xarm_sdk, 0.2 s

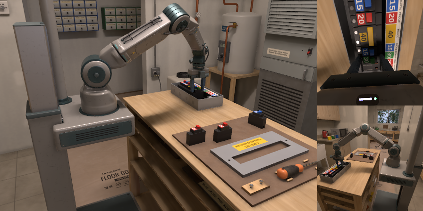R 644 149 77, 0 1 -100, 100 -1 0, 56. Base. Camera -120 -970 521, 39 84 -38, 91 -42 0
arm.set_servo_cartesian([644.0, 148.5, 77.0, 179.8, -0.4, 89.3])
arm.set_gripper_position(434)
base.move(0.0, 0.0, 0.0)

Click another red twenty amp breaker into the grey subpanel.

arm.set_servo_cartesian([642.3, 145.8, 97.2, 179.8, -0.4, 89.3])
base.move(0.1, 0.0, 0.0)
